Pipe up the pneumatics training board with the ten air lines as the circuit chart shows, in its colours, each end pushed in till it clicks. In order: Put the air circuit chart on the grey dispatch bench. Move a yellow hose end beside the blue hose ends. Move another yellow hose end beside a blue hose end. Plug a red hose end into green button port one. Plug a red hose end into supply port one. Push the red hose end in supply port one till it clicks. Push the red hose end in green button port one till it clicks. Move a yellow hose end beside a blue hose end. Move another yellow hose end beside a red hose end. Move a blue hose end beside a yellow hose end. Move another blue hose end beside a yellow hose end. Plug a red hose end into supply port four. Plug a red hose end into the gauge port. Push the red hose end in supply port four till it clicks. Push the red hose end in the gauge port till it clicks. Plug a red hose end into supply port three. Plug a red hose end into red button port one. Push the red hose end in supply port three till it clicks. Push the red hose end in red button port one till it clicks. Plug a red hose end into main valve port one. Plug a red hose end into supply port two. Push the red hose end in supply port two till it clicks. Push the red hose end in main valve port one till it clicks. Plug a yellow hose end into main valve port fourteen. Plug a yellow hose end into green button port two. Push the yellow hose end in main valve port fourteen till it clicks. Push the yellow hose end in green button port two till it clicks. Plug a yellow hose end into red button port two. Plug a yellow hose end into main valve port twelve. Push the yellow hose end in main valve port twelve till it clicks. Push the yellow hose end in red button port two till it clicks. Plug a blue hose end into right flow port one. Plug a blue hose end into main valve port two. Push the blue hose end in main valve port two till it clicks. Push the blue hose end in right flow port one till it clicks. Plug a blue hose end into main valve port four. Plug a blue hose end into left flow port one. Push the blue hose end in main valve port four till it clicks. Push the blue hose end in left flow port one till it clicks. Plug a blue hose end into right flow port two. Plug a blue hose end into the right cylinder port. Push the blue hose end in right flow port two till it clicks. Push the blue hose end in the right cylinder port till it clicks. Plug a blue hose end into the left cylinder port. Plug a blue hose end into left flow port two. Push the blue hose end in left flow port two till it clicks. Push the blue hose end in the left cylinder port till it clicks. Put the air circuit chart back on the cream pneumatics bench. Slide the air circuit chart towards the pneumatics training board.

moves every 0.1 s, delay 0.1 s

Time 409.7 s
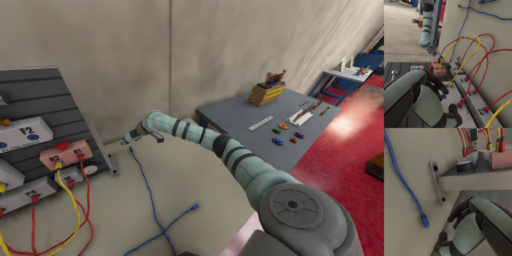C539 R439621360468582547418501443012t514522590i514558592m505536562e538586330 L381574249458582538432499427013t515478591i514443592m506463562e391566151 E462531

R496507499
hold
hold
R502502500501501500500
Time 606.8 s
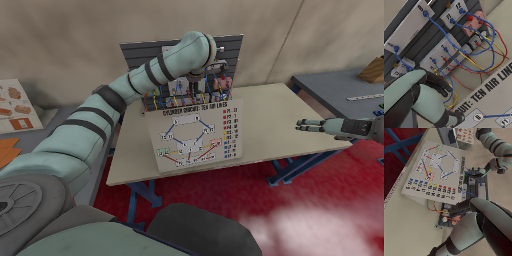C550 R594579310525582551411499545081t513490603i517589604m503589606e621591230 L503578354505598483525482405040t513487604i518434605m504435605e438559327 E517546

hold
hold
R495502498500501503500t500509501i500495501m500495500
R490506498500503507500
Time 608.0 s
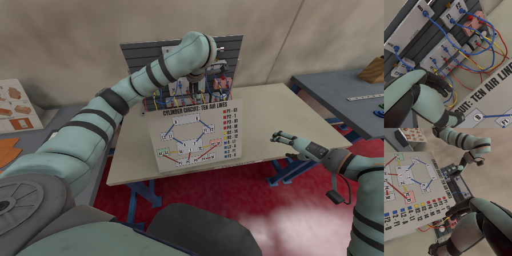C550 R573597307487584553439451562058t513507604i518576606m503579606e595618219 L503579355505598483525482405040t513487604i518434605m504435605e439561326 E517546

R470523496501507519500t500504500i500496500m500495500e443519479
R468522498501506515500t500504500i500496500m500495500e458509477
R465521501500504510500t500504500i500496500m500495500e478502478
R464521503500502505500i500496500m500495500e492499482
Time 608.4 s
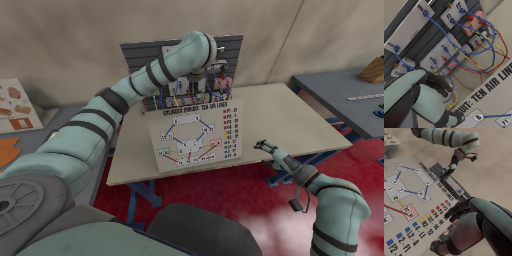C550 R559608306471577556461437567048t513511604i518571606m503573606e572626208 L503579355505598483525482405040t513487604i518434605m504435605e440561327 E517546

R463521504t500503500i500495500m500495500e499499488
R462520504t500503500i500496500m500495500e502499493
R461519504t500503500i500495500m500495500e504499498
R461520505t500503500i500495500m500494500e504500501
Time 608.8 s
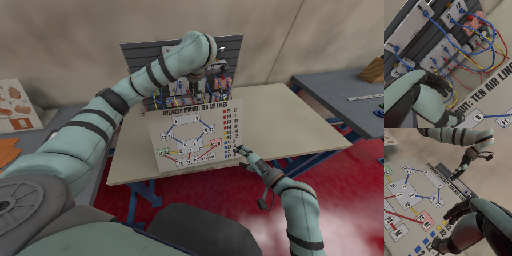C550 R542617309470577557464436567039t513515604i518566606m503567606e569626202 L503579355505598483525482405040t513487604i518434605m504435605e440561327 E517546

R462520505t500503500i500494500m500494500e502501505
R462520505t500504500i500494500m500494500e501501508
R462520505i500494500m500494500e499501510
R463519504t500504500i500494500m500494500e495502511
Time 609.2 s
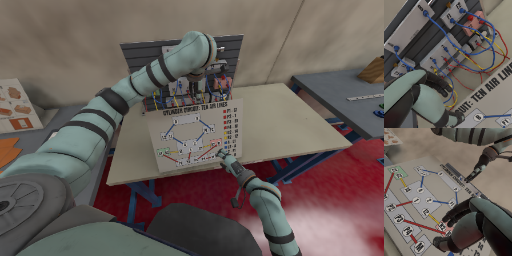C550 R523628312470577557463436567027t513519605i518558606m503559606e568627204 L503579355505598483525482405040t513487604i518434605m504435605e440561327 E517546

R467517505t500504500i500494500m500494500e488503511
R473514506t500504500i500494500m500494500
R481508507t500504500i500494500m500494500
R489504509t499504500i500494500m500494500
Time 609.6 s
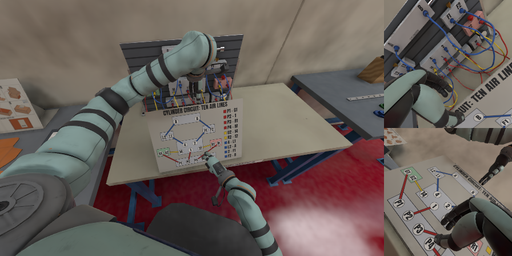C550 R512634314470577557463436567017t513523605i518552606m503552606e563627207 L503578355505598483525482405040t513487604i518434605m504435605e440561326 E517546

R495501510t499505500i500493500m500494500
R498499510t500505500i500493500m500494500
R499499509t500505500i500494499m500494499 L500498501
R499498510t500505500 L500498503e501499500
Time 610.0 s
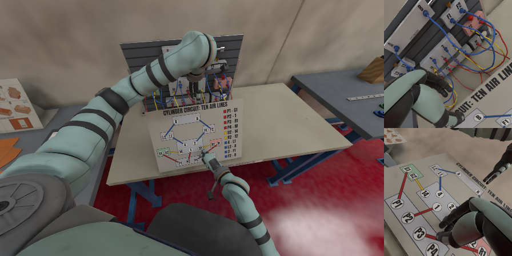C550 R509635319470577556463436567004t513528605i518545606m503545606e560628212 L503578355505598483525482405040t513487604i518434605m504435605e440561326 E517546

R499498510t500505500 L499497506e501499500
R499498510t500505500m500499500 L498496510e503501500
R498499511t500506500 L498496512e503501500
R498498513t500505498i500497499m500498499 L498496512e503500500
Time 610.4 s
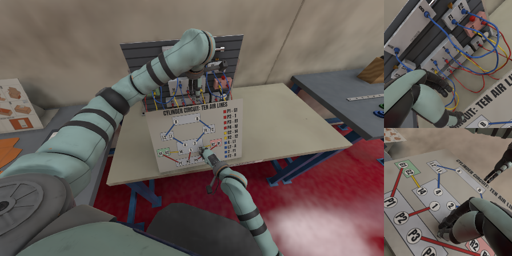C550 R509635325470577556463436567000t513533605i518543605m503541605e559628218 L502578360505598483525482405040t513487604i518434605m504435605e440561327 E517546

R498499515t501509497i499494498m500498499 L498496512e502500500
R498499516t501504498i499496499m500499500 L498496513e502498501
R498498516 L498496513e502496501
R497498516 L498496513e502495501
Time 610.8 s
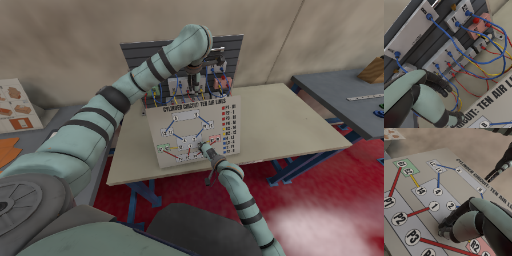C550 R508635331470577556463436567000t512535604i517542606m503540604e559627224 L502577365505598483525482405040t513487604i518434605m504435605e441560327 E517546

R497499516 L498496513e502494501
R498499516i500497499 L498496512e502494501
R498498517 L498495512e502493501
R497498517 L498496513
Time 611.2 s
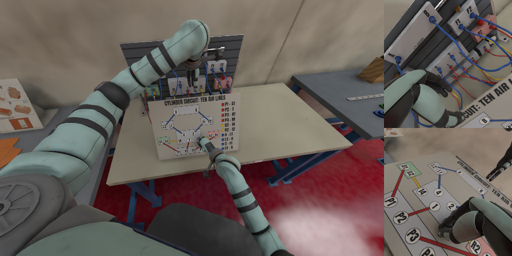C550 R507635340470577556463436567000t512534604i518542605m503540604e558625233 L501575372505598483525482405040t513487604i518434605m504435605e442556327 E517546

R497499516 L498496513
R498499516e503494519 L498495513
R498498516i500498499e507492521 L498495513
R498498516 L498496512
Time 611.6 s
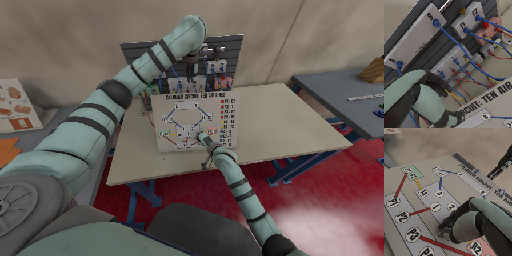C550 R505635347470577556463436567000t512534604i518541605m503539604e559623241 L500574379505598483525482405040t513487604i518434605m504435605e444555327 E517546

R498499515t500504498 L498497511
R498499513 L498497510
R498499510 L499497507
R499499507 L500497504
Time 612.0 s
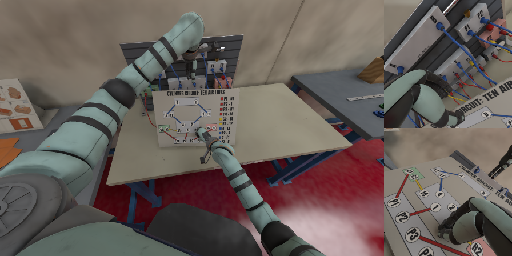C550 R505635353470577556463436567000t512533604i518540605m503538604e559621247 L499574383505598483525482405040t513487604i518434605m504435605e446555328 E517546

Re504497507 L500498502
hold
hold
Ri500501500
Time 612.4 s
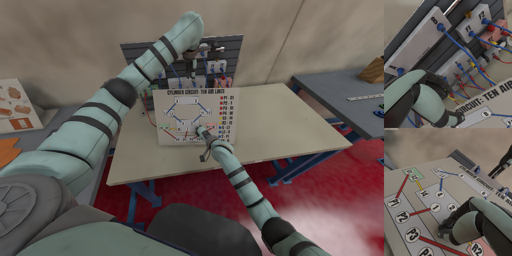C550 R504635354470577557463436567000t512532605i518540605m504538603e560620249 L499573384505598483525482405040t513487604i518434605m504435605e447554327 E517546

hold
Rt500505499
hold
Rt500504499 L501498498
hold
Ri501501500
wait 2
R501499498 L500498500
R504499496 L500498501
R508499495500500501500 L500497502
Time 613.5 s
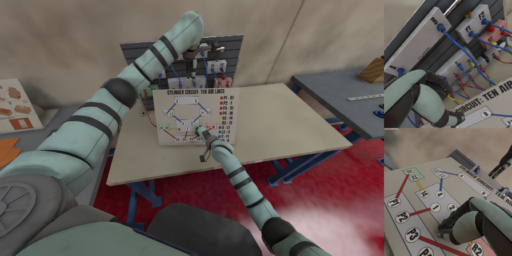C550 R505635354470577557463436567000t512532604i518539605m503539604e560620248 L499573384505598483525482405040t513487604i518434605m504435605e448554327 E517546

R511499494 L500496503
R514498495 L499496504
R516498498 L499496505
R515499502 L499496506
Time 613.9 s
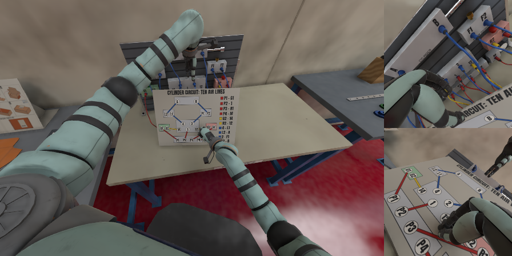C550 R509635352469577556464436567000t512533604i518539605m503540605e564620246 L499573386505598483525482405040t513487604i518434605m504435605e448553327 E517546

R513499505 L499496506
R508498507 L499496505
R503498509 L499496505
R500499511 L499496506
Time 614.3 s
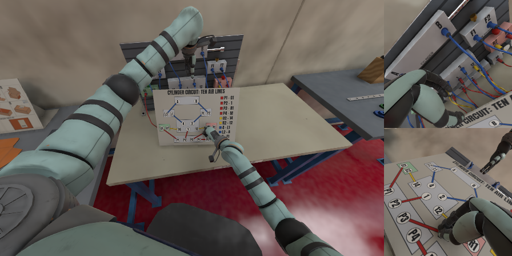C550 R514635355469576556464436567000t512532604i518539605m503538604e569618250 L498571390505598483525482405040t513487604i518434605m504435605e451551327 E517546

R498499511 L499496506
R498499512 L499496506
R498499512 L499497506
R497499511 L499497506
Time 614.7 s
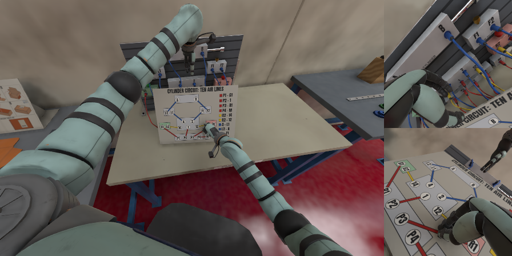C550 R514635360469576557464436567000t512532604i518539605m504538603e569615255 L498570393505598483525482405040t513487604i518434605m504435605e453549327 E517546

R497499511 L498496506
R497500512 L498496506
R497500512 L498496506
R497500511 L499496506
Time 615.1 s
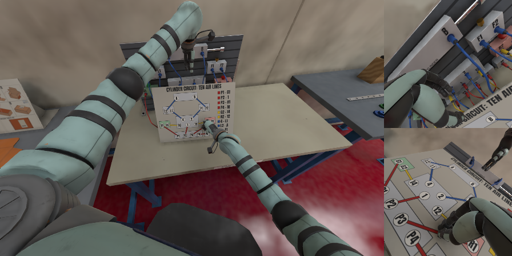C550 R513635365469576557464435567000t512532604i518539605m504537603e568612261 L497569397505598483525482405040t513487604i518434605m504435605e456546327 E517546

R498500510 L499497505
R498500507 L499498503
R499500505 L499497502
L499498500
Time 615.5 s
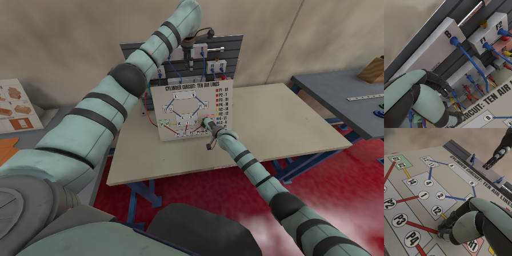C550 R513635369469576557464436567000t512532604i518539605m504537603e567610264 L497569399505598483525482405040t513487604i518434605m504435605e458544327 E517546

hold
hold
hold
R500498497t500500499i501506502m500508504 L498497494t500505500i500494500m500494500
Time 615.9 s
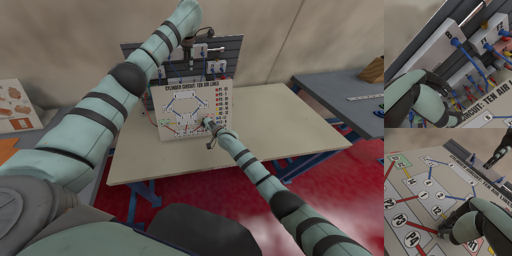C550 R513635369469576557464435567000t512532604i518539605m504537603e567609264 L497568399505598483525482405040t513487604i518434605m504435605e458544327 E517546

R501497493t499482502i502522504m498526506 L496496488t500511500i500489500m500489500
R503495487500499500500t500463501i502542502m499544504 L493493479t500516500i500484500m500484500
R505493482t500459498i501543498m499543501 L489490471t500518499i500486500m500482499
R506491479t501471496i498532495m500535497 L487489465t500514499i500489500m500486500
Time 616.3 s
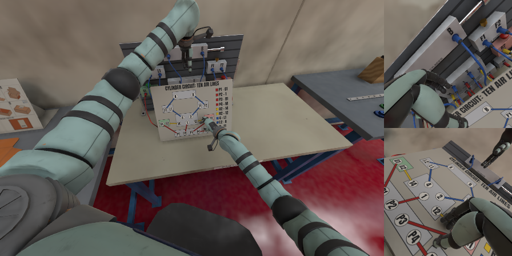C550 R514633364469577556463436567060t511502606i521575608m502574609e570612259 L494566391505599484525483405071t513502604i518419605m503419606e448549327 E517546

R508491477m502524494 L485489464500501500500i500492499
R511490477m501510497 L479491466502502501500
R514488479m501501500 L473494469503503501500e453495493
R520487482t501500500i499500500m500496501 L466498472505505500500
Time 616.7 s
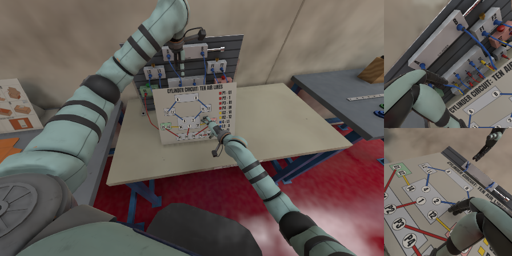C550 R519629355469577556463436567081t512489603i518590604m504594604e574617250 L485563377504599489522488403081t513510603i518411604m503411606e430550326 E517546

R525486485m500496501 L459501475507506500500
R529484486 L456502478508507501500
R530484486 L455503479509508501500
R530483486 L455503478510508501500e453521469
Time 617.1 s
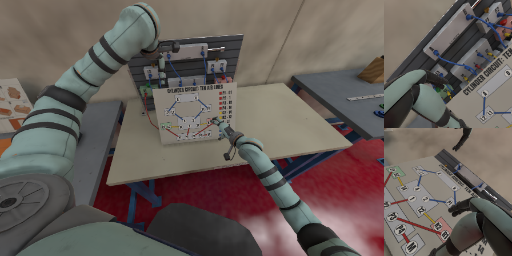C550 R531623349469577556463436567081t513489603i517589604m504590605e586616244 L466564368503600502512502401081t513510603i518411604m503411606e407556316 E517546

R531483487 L455503478510507501500e457522465
R531484487 L455503478509507501500e459522460
R531484486 L455504479509507500500e463524455
R531484486e526487487 L455504479510508501500e469532453
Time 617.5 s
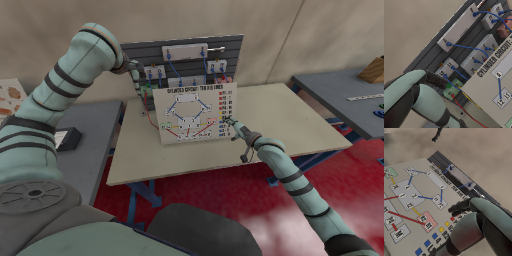C550 R545616343469577556463436567081t513489603i517589604m504590605e599611239 L446567359505598518501518402081t513510603i518411604m503411606e388566298 E517546

R531483487e526486487 L455503478510508501500e480541453
R530484487e528482488 L455504479510507501500e491547455
R530484487 L455504480510506501500e500548457
R529485488 L457504481509506502500e506543461
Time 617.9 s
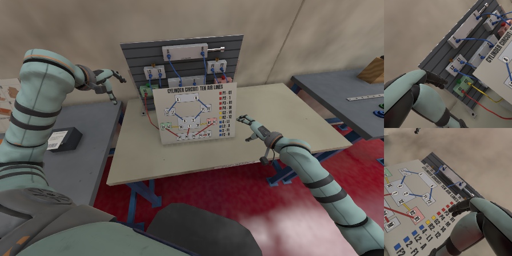C550 R558609338469577556463436567081t513489603i517589604m504590605e611603233 L427568351507594533489533406081t513510603i518411604m503411606e383587278 E517546

R525487489 L461503482508505502500e509535468
R518490491 L471502486506504501500e508524477
R512493495 L482502492504502501500
R506496498 L490501496
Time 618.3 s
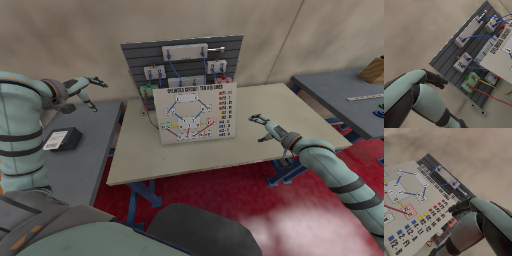C550 R566605335469577556463436567081t513489603i517589604m504590605e619596229 L414570346508591541482542411081t513510603i518411604m503411606e387598268 E517546

R502498499
L500498499500500500500
hold
hold
hold
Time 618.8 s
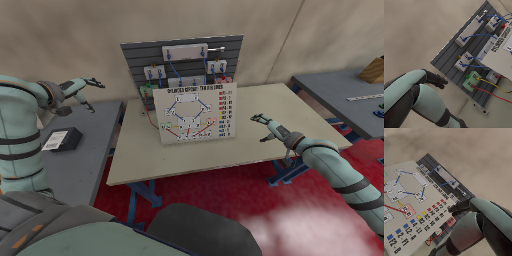C550 R567605334469577556463436567081t513489603i517589604m504590605e619596229 L413570346508591542482542411081t513510603i518411604m503411606e387598267 E517546

R500499498 L500499499
R501499498
hold
hold
hold
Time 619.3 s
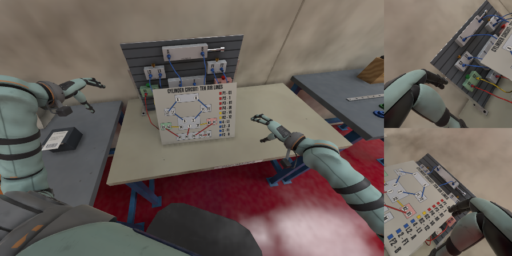C550 R567605334469577556463436567081t513489603i517589604m504590605e619595228 L413570346508591542482542411081t513510603i518411604m503411606e387598267 E517546

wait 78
R505501498499499499500t500508501i500493501m500497500
R512503496498497499500t500514501i500487501m500491500
R522507495497494498500t500516501i500485501m500487500
R532510494496493496500t499514500i500487500m500487500e517471497
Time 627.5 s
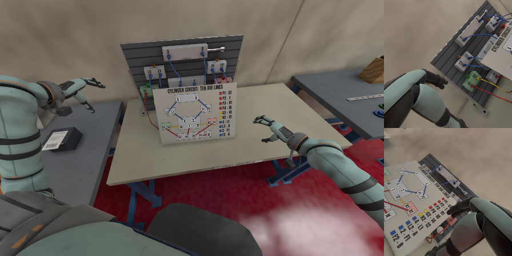C550 R572607333467579552458438567066t513501604i517577605m504582605e625586228 L413570346508591542482542411081t513510603i518411604m503411606e387598267 E517546

R539511494495492495500t499513500i500487500m500488500
R539512492495489495500t500506500i500493500m500488500
R539512491495489495500t500506500i500495500m500489500
R540513492495489495500t500504500i500496500m500495500
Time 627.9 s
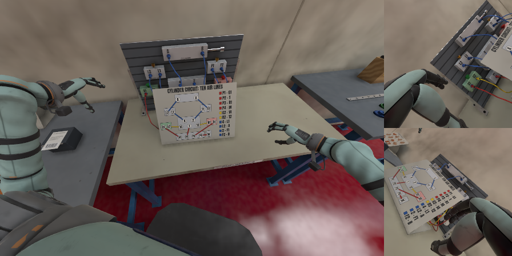C550 R589613330467585542445447564042t513512604i517566605m504567605e626586226 L413570346508591542482542411081t513510603i518411604m503411606e387598267 E517546

R540513492495489495500t500501500i500499500m500501500
R540514492494490495500t501511498i500492499m500498499
R540514493494490495500t500501500i500499500m500498500
R540514493494489494500t501510498i500494499m500496499
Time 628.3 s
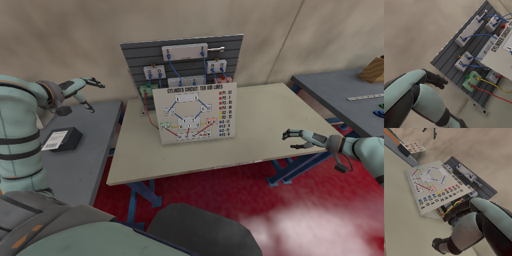C550 R607620326467590530431455558031t513519604i517561605m504564605e625585231 L413570346508591542482542411081t513510603i518411604m503411606e387598267 E517546

R537513493495490494500t500496501i500503501m500499501
R532511493495492495500
R523508495495494496500e493498522
R515504496497496497500e493500517
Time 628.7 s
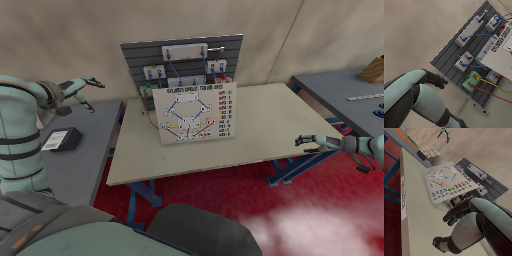C550 R621625323469593520422463551035t513516604i517563606m504563606e623583241 L413570346508591542482542411081t513510603i518411604m503411606e386598267 E517546

R507502498498498498500e496499509
hold
hold
hold
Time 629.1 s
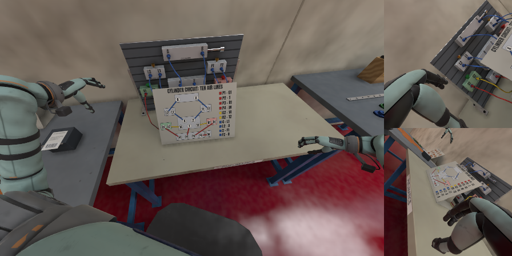C550 R623626323471594518421465550035t513515605i517563606m504563606e623583243 L413570346508591542482542411081t513510603i518411604m503411606e386598267 E517546

hold
B503496507
B509490519
B516484532
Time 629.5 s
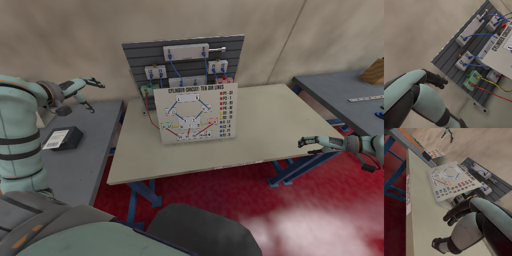C550 R624625323471594519420466550035t513515605i517563606m504563606e624583244 L413570346509590542483543411081t513510603i518411604m503411606e388598268 E517546

B523478544
R504502501 B528473554
B532469563
B536467569
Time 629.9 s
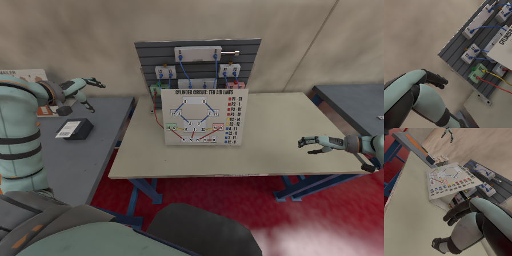C550 R623626323471594518421465550035t513515605i517563606m504563606e622583244 L413570346508591542482542411081t513510603i518411604m503411606e387598268 E517546

B538465573
B538465574
B537466571
B535467567
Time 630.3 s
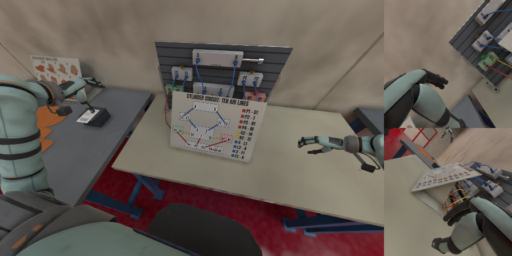C550 R623626323471594518421465550035t513515605i517563606m504563606e622583243 L413570346508591542482542411081t513510603i518411604m503411606e386598267 E517546

B531470561
B526475552
B521480541
B515486529
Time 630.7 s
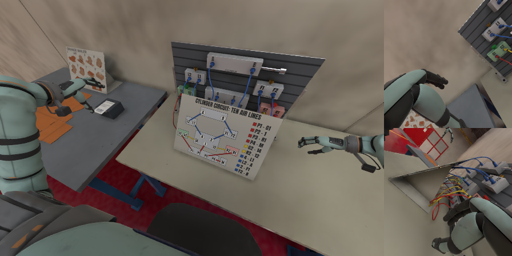C550 R623626323470594518421465550035t513515605i517563606m504563606e620582240 L413569345508591542482542411081t513510603i518411604m503411606e384598268 E517546

B508492515
hold
hold
hold
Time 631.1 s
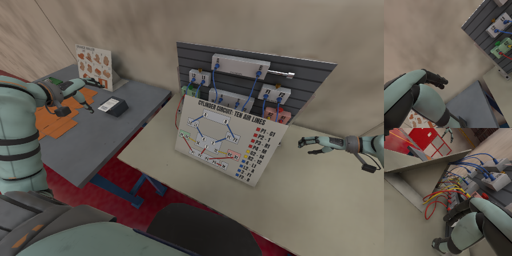C550 R623626322471594518420466550035t513515605i517563606m504563606e622583242 L413570345508591542482542411081t513510603i518411604m503411606e386598266 E517546

hold
hold
hold
hold
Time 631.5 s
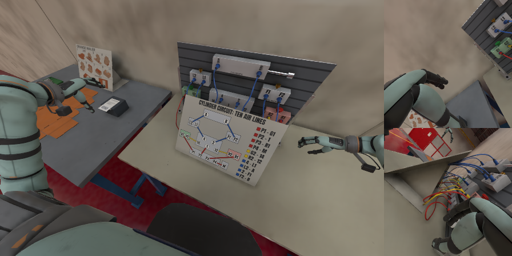C550 R623626323471594518421466550035t513515605i517563606m504563606e622583243 L413570346508591541482542411081t513510603i518411604m503411606e386598267 E517546

hold
hold
L505502497501503499500t500496501i500505501m500505499
L513506496502506499500
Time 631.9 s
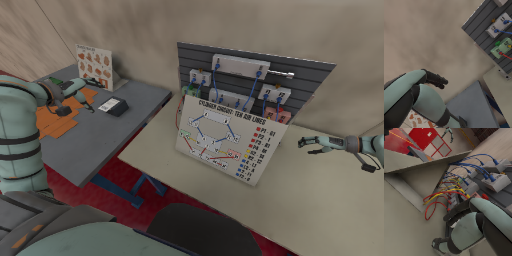C550 R623626323471594518420466550035t513515605i517563606m504563606e623583243 L413570346509590542482543411081t513510603i518411604m503411606e387598267 E517546

R500499500501500501500 L524512493503511498500t500494501i500505501m500504500
R499498500 L533517490504515497500t500493500i500506500m500506500e522524493
R499498500501500501500e496504503 L539520488504518497500m500506500e528528492
Re495505504 L542522487505521496500t500495500i500504500m500505500e532528491
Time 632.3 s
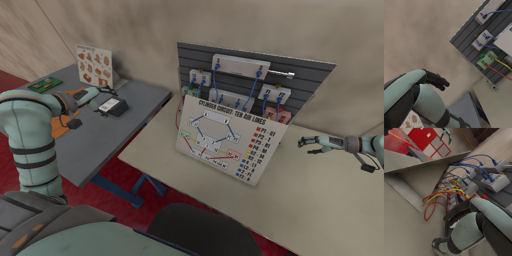C550 R623626323469593519421464549035t513515605i517563606m504563606e622584243 L428578342521587544465548420069t513501604i518420605m503419605e396609264 E517546

R500498500501500501500 L544523487505522495500t500494500i500505500m500505500e534527489
R499498500501500502500 L544523487505521496500t500494500i500505500m500505500e533523489
R499497500 L544523487505521496500t500494500i500505500m500505500e533520489
R499497500501500501500 L544523488505521496500t500495500i500505500m500505500e532517489
